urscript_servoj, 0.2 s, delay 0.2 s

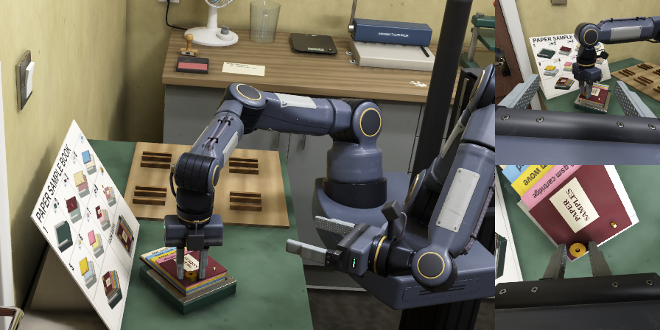R joints -15 82 55 48 -70 88 156, 552 129 78, -1 0 -100, -99 15 1, 32. L joints 52 11 -1 116 72 84 33, 405 327 270, 69 -72 -7, -72 -68 -9, 110. Torso joints 535. Base. Camera 920 1366 966, -32 -84 -44, -95 31 9
servoj([-0.2688, 1.4252, 0.9603, 0.8304, -1.2202, 1.5361, 2.7188]) # right
rq_move(182) # right
servoj([0.9153, 0.1885, -0.0091, 2.0247, 1.2523, 1.4684, 0.5777]) # left
rq_move(0) # left
set_torso([0.535])
set_base([0.000, 0.000, 0.0000])

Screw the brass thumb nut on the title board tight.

servoj([-0.2669, 1.4293, 0.9736, 0.8303, -1.2326, 1.5454, 2.5161]) # right
rq_move(185) # right
servoj([0.9148, 0.1862, -0.0087, 2.0242, 1.2524, 1.4686, 0.5806]) # left
set_torso([0.534])
set_base([0.000, 0.000, 0.0001])
